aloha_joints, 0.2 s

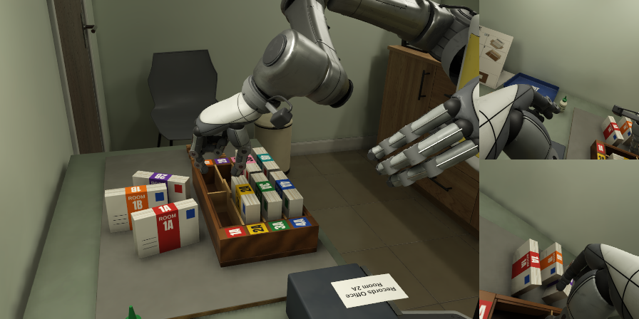R joints 112 16 -96 94 74 -89 107, 631 122 154, 2 -24 -97, 98 -17 6, 24, tips 14 23 134, 16 79 136, 7 47 78, -11 43 71. L joints 56 146 -52 144 -79 23 -82, 392 324 290, 45 -59 -67, -73 -68 10, 104, tips 9 10 133, 25 -112 135, 6 -113 135, -11 -113 131. Torso joints 606. Base. Camera 598 803 484, 0 -91 -42, -100 0 0
[0.972, 2.546, -0.906, 2.514, -1.385, 0.400, -1.431, 1.00, 0.009, 0.010, 0.133, 0.025, -0.112, 0.135, 0.006, -0.113, 0.135, -0.011, -0.113, 0.131, 1.947, 0.285, -1.674, 1.639, 1.292, -1.549, 1.860, 0.23, 0.014, 0.023, 0.134, 0.016, 0.079, 0.136, 0.007, 0.047, 0.078, -0.011, 0.043, 0.071, 0.606, 0.000, 0.000, 0.000]

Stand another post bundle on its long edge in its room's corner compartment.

[0.973, 2.546, -0.907, 2.514, -1.384, 0.400, -1.432, 1.00, 0.009, 0.010, 0.133, 0.025, -0.112, 0.135, 0.006, -0.113, 0.135, -0.011, -0.113, 0.131, 1.933, 0.251, -1.666, 1.550, 1.301, -1.580, 1.970, 0.23, 0.014, 0.023, 0.134, 0.016, 0.079, 0.136, 0.007, 0.047, 0.080, -0.011, 0.044, 0.071, 0.606, 0.000, 0.000, 0.000]
